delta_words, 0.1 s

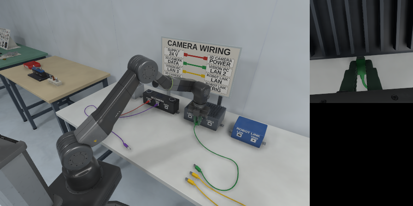R 239 682 827, 0 100 0, 81 0 -59, 14. Base. Camera 727, -1 54 84, 100 2 0

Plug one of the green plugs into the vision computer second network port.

R right 3 up 1 away 5 tipaway 0 close 6 B500500500
